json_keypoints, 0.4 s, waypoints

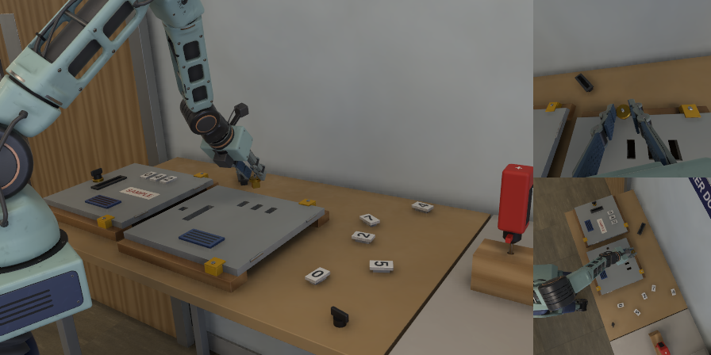R 606 242 101, 62 34 -71, 50 -87 1, 29. Base. Camera -40 -797 533, 52 78 -34, 82 -57 -7
{"arm": {"points": [531.6, 200.4, 186.0, 593.6, 263.2, 101.0, 618.3, 220.3, 101.7]}, "base": [0.0, 0.0, 0.000]}

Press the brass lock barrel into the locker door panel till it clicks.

{"arm": {"points": [445.3, 214.5, 192.3, 473.1, 296.8, 107.1, 507.6, 275.4, 107.3]}}
